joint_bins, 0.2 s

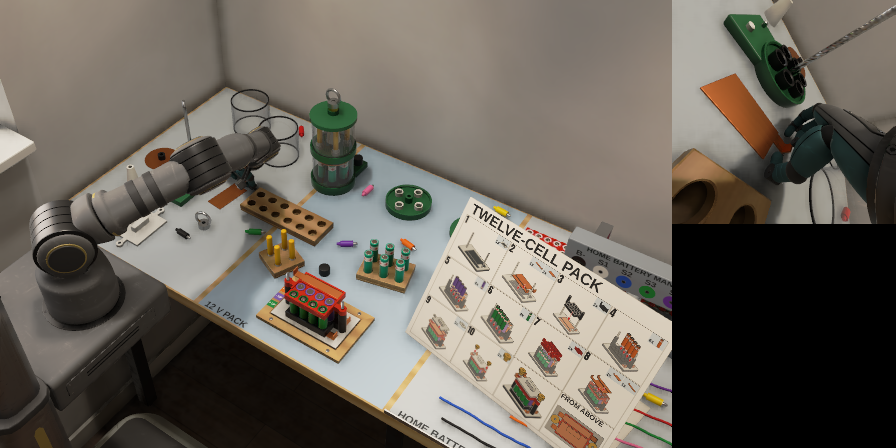R joints 36 69 47 79 -7 37 -99, 574 57 818, 21 -1 -98, 11 99 1, 16, tips 14 19 90, 14 60 91, 5 36 62. Torso joints 566. Base. Camera -459 -913 2029, 60 40 -69, 56 -83 0

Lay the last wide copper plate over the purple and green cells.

128 128 128 128 128 128 128 29 128 130 128 128 126 128 128 128 128 128 128 128 128
